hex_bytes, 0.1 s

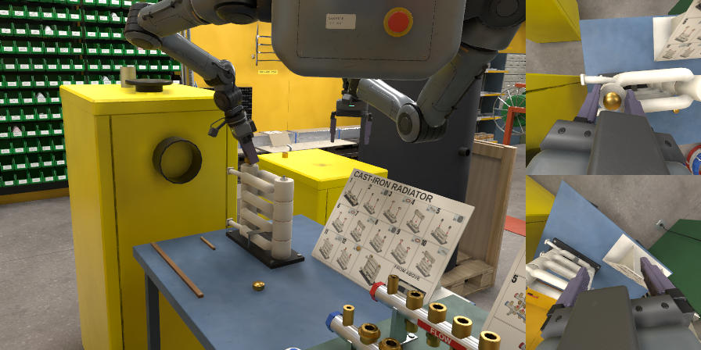R 279 261 1448, 0 100 0, 98 0 -18, 94. L -27 332 1466, 37 92 12, 28 1 -96, 46. Base. Camera 608, 1 26 97, 100 -3 0

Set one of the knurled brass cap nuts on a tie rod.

800800800800800800000800800800800800800837800800800
